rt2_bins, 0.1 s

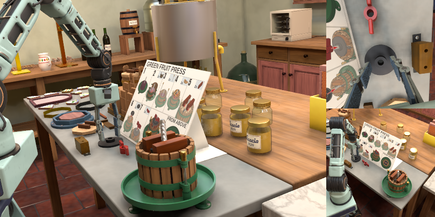R 286 456 41, 0 0 -100, -87 -50 0, 54. Base. Camera 426 -911 493, 5 96 -27, 99 -8 -9

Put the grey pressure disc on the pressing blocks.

0 128 128 126 128 128 128 155 128 128 128
